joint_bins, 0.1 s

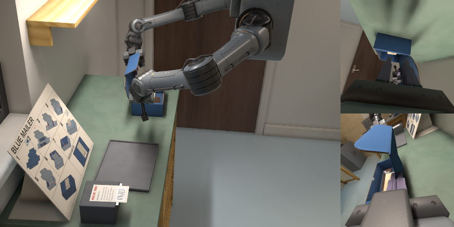R joints 58 37 -70 65 -62 47 30, 530 -105 121, -15 94 -32, 97 8 -23, 5. L joints 81 63 -109 108 -25 22 53, 452 156 121, 8 -78 -62, 99 10 1, 30. Torso joints 606. Base. Camera 222 1694 993, 6 -86 -51, -100 -9 3

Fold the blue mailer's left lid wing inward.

128 128 128 128 128 128 128 1 122 121 132 107 135 147 126 81 128 128 128 128
